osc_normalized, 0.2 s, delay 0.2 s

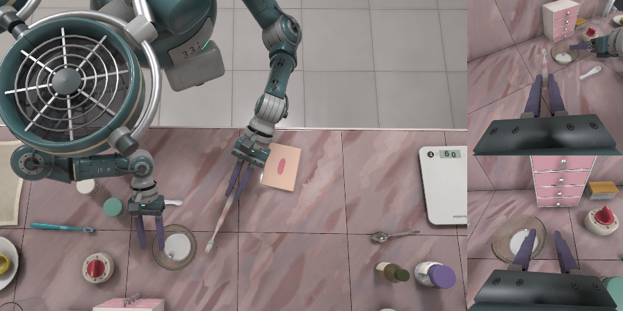R 362 -396 55, 61 -55 -57, -73 -68 -12, 38. L 422 -158 136, 29 -79 -53, -94 -34 0, 13. Camera 513 -226 1012, -18 15 -97, 70 72 -2

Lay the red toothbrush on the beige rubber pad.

[0.143, 0.144, 0.135, 0.000, 0.000, 0.000, 0.04, -0.011, 0.282, -0.101, -0.087, -0.049, 0.065, 0.80]
